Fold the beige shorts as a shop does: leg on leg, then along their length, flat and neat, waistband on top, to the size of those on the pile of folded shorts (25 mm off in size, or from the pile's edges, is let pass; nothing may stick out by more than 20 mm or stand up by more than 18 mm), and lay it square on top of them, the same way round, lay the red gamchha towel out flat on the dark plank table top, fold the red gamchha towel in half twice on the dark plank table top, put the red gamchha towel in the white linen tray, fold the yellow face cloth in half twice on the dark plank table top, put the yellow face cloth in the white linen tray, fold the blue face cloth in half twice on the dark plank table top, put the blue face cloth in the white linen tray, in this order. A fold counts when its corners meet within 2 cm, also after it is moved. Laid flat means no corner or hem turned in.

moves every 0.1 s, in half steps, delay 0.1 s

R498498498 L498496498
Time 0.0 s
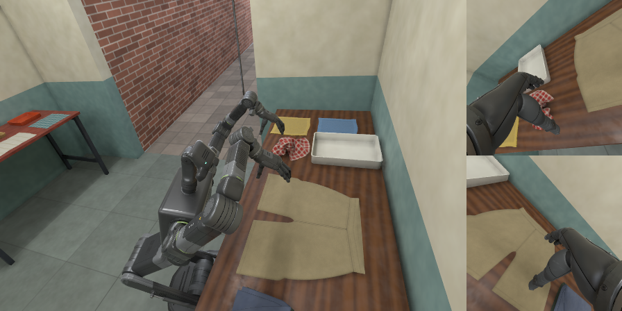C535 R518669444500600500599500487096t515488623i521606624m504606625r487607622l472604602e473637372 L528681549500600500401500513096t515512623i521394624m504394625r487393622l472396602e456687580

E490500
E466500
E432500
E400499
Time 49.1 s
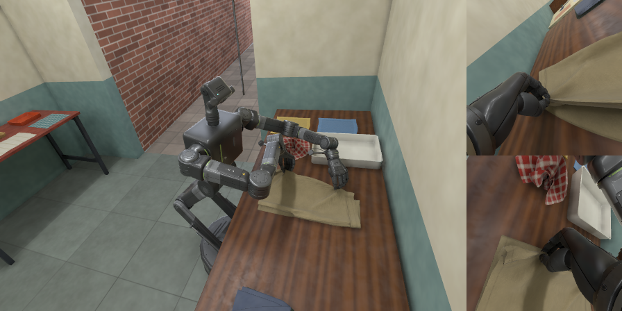C535 R540727521495594467563529573000t515546622i516559625m503554624r488551622l472553609e503679444 L598730484505596472495529596000t516454622i522443625m504447624r488450621l473448609e558701587

R493448481e501442483 L496464479
R492450479e498444482 L496464479
R493450481e495448482 L495464477
R492452479e492446477 L494464475
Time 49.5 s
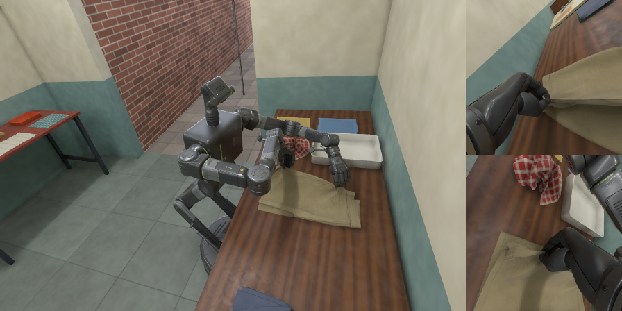C535 R539717517495594467563529572000t515547622i516559625m503554624r488552622l472553609e503670441 L598723480505596472495529596000t516454622i522443625m504447624r488450621l473448609e560699583

R491452475503502501500e488454474 L496464474502500499500
R490452473504502500500 L496464474504500500500i498519492
R491454470506502498500 L494466473506500498500
R488456470508502497500r500499499 L493466471508500497500
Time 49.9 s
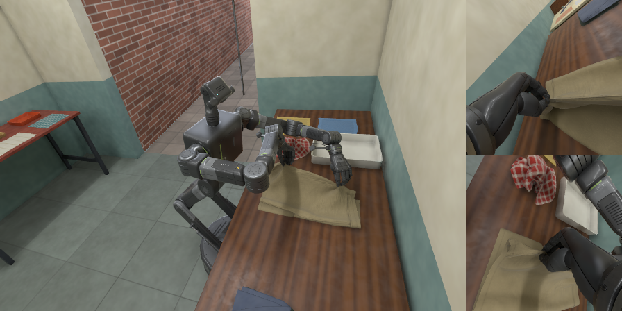C535 R538708512495595469563527573000t515547622i516559625m503554624r488552622l472553609e500661436 L597717475505596473495527596000t516453621i520443625m504447624r488450621l473448609e563696579

R488456467510502496500 L492466469508500495500
R487454465510502496500 L492468469510500496500
R486456464510502496500 L491468468510500496500
R486458464511502495500 L491470468511500495500
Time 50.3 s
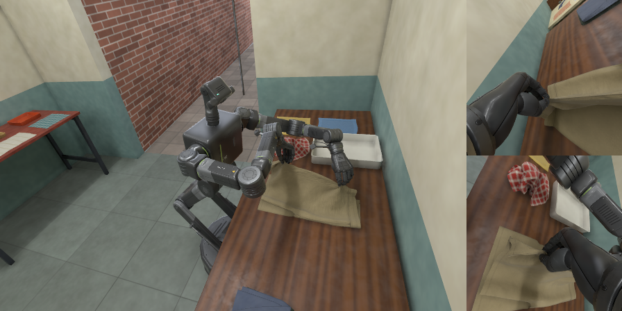C535 R536700506497597475565521573000t516547622i516559625m503554624r488552622l472553609e496659428 L596711469506598479496521598000t515453621i519443625m503447624r488450621l473448609e565692572

R488460463511502495500 L491470468511500495500
R488464467511502495500 L493474471510500496500
R489474476508502497500 L495480477508500497500t504475486
R491486487 Lm501507496
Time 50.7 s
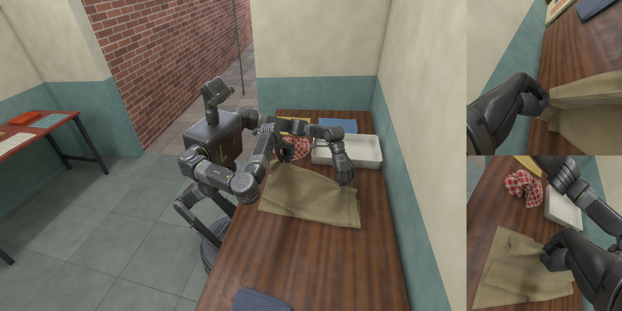C535 R535693499499598482566514574000t516547621i516559625m503554624r488552622l472553609e489659420 L595706463508599486496514599000t515453621i519443625m503447624r488450621l473448609e566687564

hold
hold
hold
Li500520492
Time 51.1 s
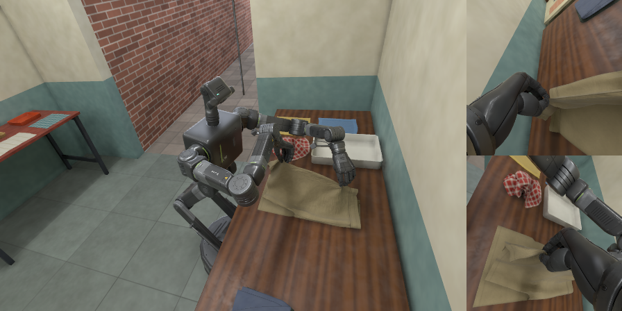C535 R534692498499599483567513573000t516547621i516559625m503554624r488552622l472553609e488659418 L595705463509599487496513599000t515453621i519443625m503447624r488450621l473448609e567685561

L499498498
hold
Lm501507497
hold
Lt504474486
Lr500501500l500501500
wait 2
R494492494 L497496495
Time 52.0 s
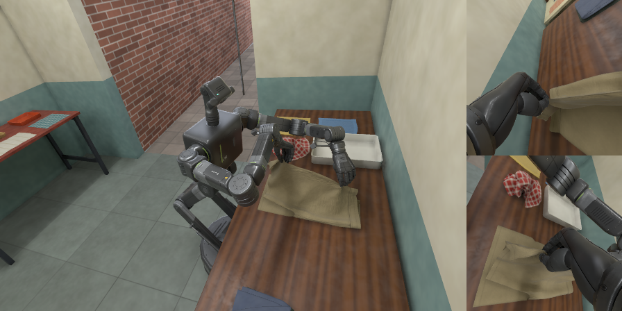C535 R534692498499599483567513573000t516547621i516559625m503554624r488552622l472553609e488659418 L595705462509599487496513599000t515453622i517443626m503447624r488450621l472448609e567685561

R493484485 L496490490
R492476472 L493484481
R489472464 L492480477e503482479
R488470458 L490480473
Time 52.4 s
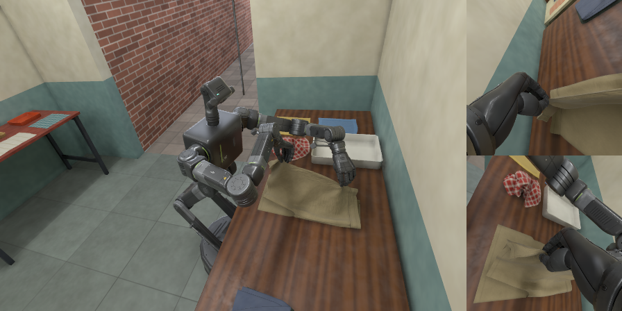C535 R534690495499599483567513573000t516547621i516559625m503554624r488552622l472553609e486658416 L594704461509599487496513599000t515453622i517443626m503447624r488451621l472449609e567684559

R485472458 L489482471
R486474456e465488470 L488482470
R486476456e466490472 L489484471
R486478456 L488484470
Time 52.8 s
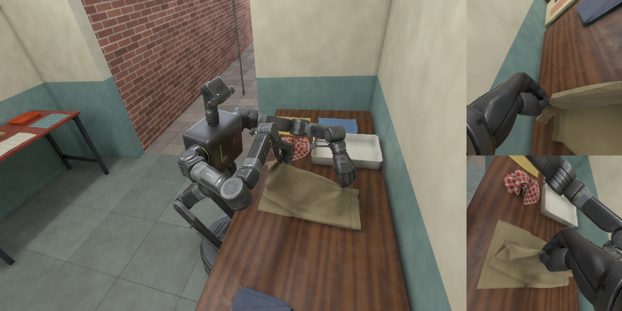C535 R532685487499599483566513574000t516547621i516559625m503554624r488552622l472553609e480656411 L593700455509599487496513599000t515453622i517443626m503447624r488451621l472449609e567681555

R485482455500500500500 L488488470
R485482455502502499500 L487488468503500498500
R484484453506502498500 L488490467505498497500
R482486452508502497500 L487490465507500496500
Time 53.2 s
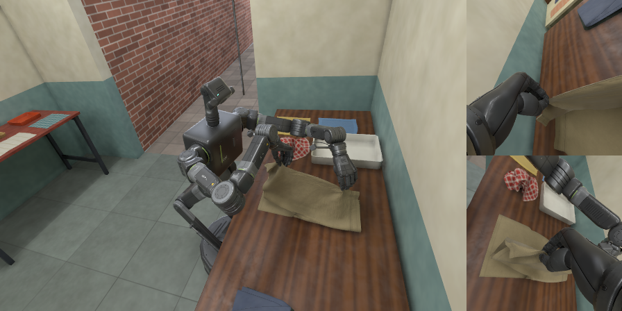C535 R529681478500599484567512573000t516547621i516559625m503554624r488552622l472553609e473656406 L591698449509599488496512599000t515453622i517443626m503447624r488451621l472449609e566679549

R483486451510502496500 L486490464510500496500
R483488451511504495500 L486490464511500495500
R483490451511504495500 L486494466513498494500
R484492460511504495500 L489494471510500494500
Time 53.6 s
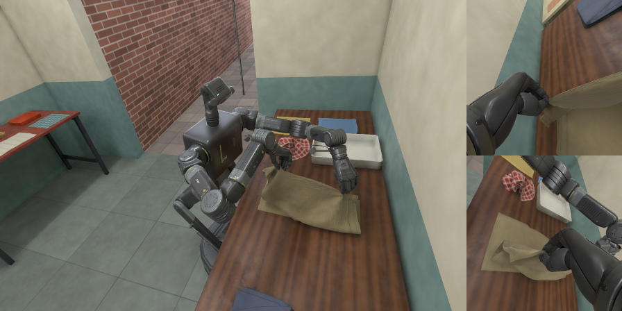C535 R527679468502600490568506573000t516547621i516559625m503554624r488552622l472553609e464659400 L588696442512599495496506600000t515453622i517443626m503447624r488451621l472449609e564675539

R487494473508502497500 L492496479508500495500
R494496487504500500500 L496496490
hold
hold
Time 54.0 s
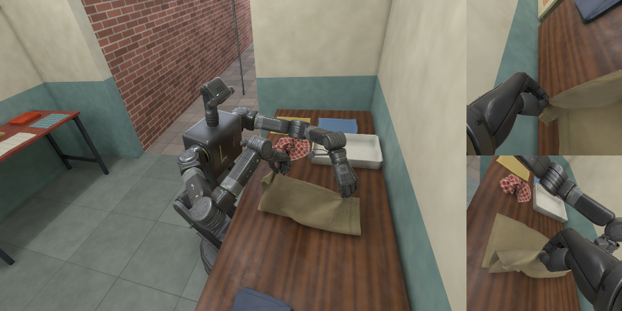C535 R524678462504600497569500572000t516547621i516559625m503554624r488552622l472553609e456663397 L587696437515599501496500600000t515453622i517443626m503447624r488451621l472449609e562671533

L499498503
L498498501500500500500
hold
hold
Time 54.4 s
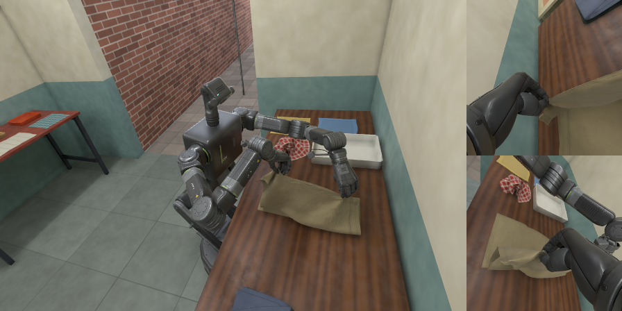C535 R525678462504600497569500572000t516547621i516559625m503554624r488552622l472553609e456663397 L587696437515599500496500600000t515453622i517443626m503447624r488451621l472449609e562671533

hold
hold
hold
hold
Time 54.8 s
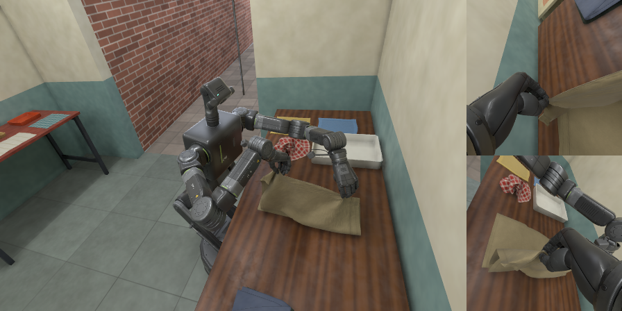C535 R525679462504600497569500572000t516547621i516559625m503554624r488552622l472553609e456663397 L587696437515599501496500600000t515453622i517443626m503447624r488451621l472449609e561671533

hold
hold
hold
hold
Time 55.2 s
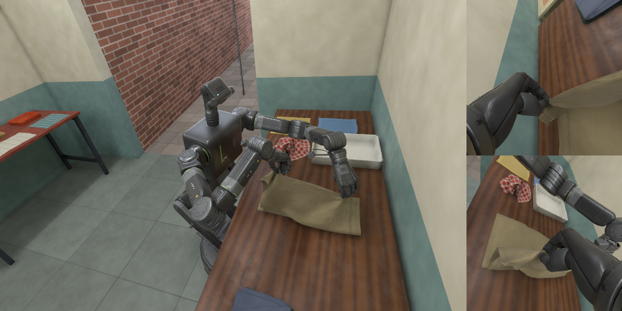C535 R525678462504600497569500572000t516547621i516559625m503554624r488552622l472553609e456663397 L587696437515599501496500600000t515453622i517443626m503447624r488451621l472449609e561671533

R501498513 L502498511
R506500527 L504498521
R511504543 L507502533
R516508554 L510504541i503521491
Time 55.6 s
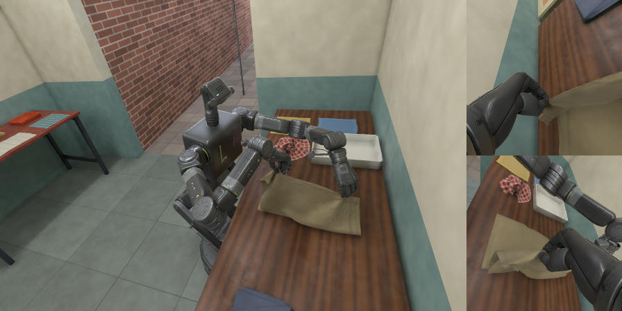C535 R525679464504600497569500572000t516547621i516559625m503554624r488552622l472553609e458662398 L587696439515599501496500600000t515453622i517443626m503447624r488451621l472449609e562672534

R519510559e540492517 L511506543
R518512558 L510506541
R516514554 L509508540
R514516552 L509512540
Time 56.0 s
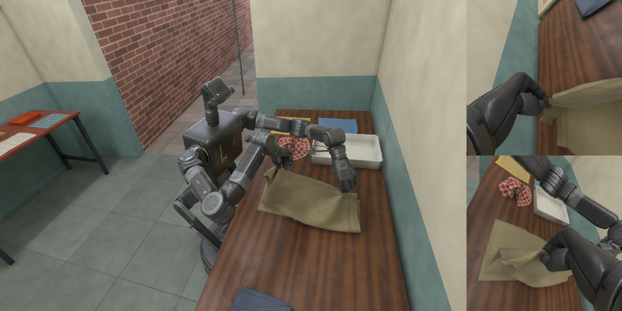C535 R529681474503600496569500572000t516547621i516559625m503554624r488551621l472553609e466661401 L589697446515599500496500600000t514453622i516443626m503447624r488451621l472449609e565674541

R514518552 L509512537
R513520551 L509512537
R512522549 L509514537498500501500
R514524548497500499500 L508514535
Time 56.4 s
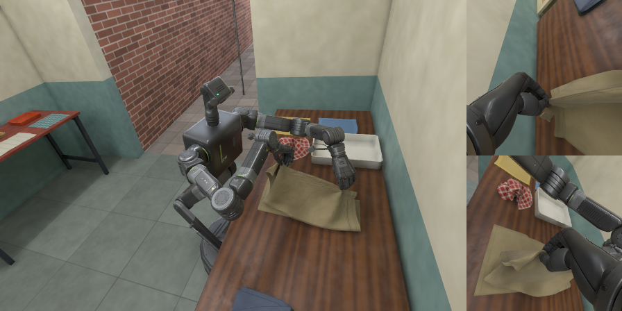C535 R532685484503600496569500572000t516547621i516559625m503554624r488551621l472553609e474662406 L591700453515599501496500600000t515453622i517443626m503447624r488451621l472449609e566677548

R514528548494500502500 L509518537494500502500
R514530548489500502500 L509520537490500504500e503522550
R511534547488498503500 L508526538486500504500
R511536547486498504500 L508528535486500504500
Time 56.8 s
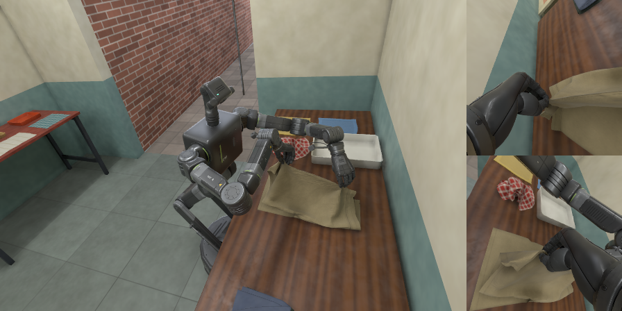C535 R535691493502600493569504572000t516547621i516559625m503554624r488551621l472553609e482662413 L593704460513599497496504600000t515453622i517443626m503447624r488451621l472449609e567681557

R512540545486498504500 L507530533486500504500
R511542543484498505500 L508530531485500507500
R509542540486498504500 L505532530485502507500
R508542538486498504500 L507532529484500505500
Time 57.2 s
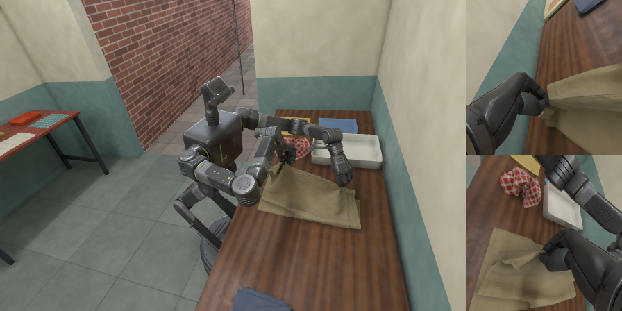C535 R538699502499598483568513572000t516547621i516559625m503554624r488551621l472553609e491662422 L595710467510599487496514599000t515453622i517443626m503447624r488451621l472449609e566688567

R507544533488498503500 L504530526488500503500
R505544530489498502500 L504530521490500504500
R506546527491498501500e522508534 L503530519490500504500
R506546525492498503500 L505532518492500503500
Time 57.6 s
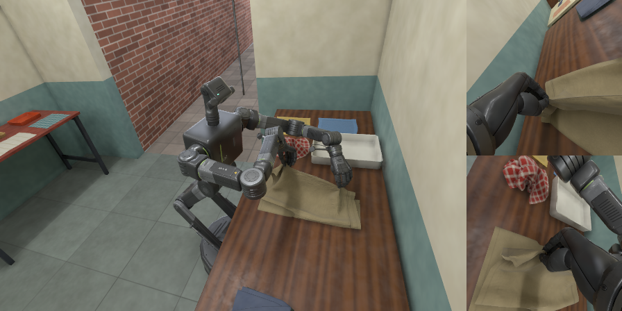C535 R540708509497597474566522572000t516547621i516559625m503554624r488551621l472553609e497663430 L596717472507597478495522597000t515453622i517443626m503447624r488451621l472449609e564693574

R504548526492498503500 L503532519492500503500
R504548526494498502500 L502532518492500503500
R503552524494498502500 L504534517494500502500
R504552521494498502500 L502534515494500502500
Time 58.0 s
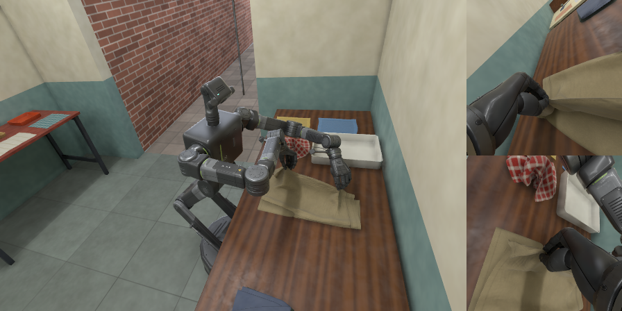C535 R541718513495595469565527571000t516547621i516559625m503554624r488551621l472553609e501666437 L597724475504596473495527596000t515453622i517443626m503447624r488451621l472449609e562698579

R502554518497498502500 L500536512496500500500
R502554515497496502500e506540525 L499534510496500500500
R500546512e503544519 L500526507496500500500
R498534508497498499500e501540516 L499520506
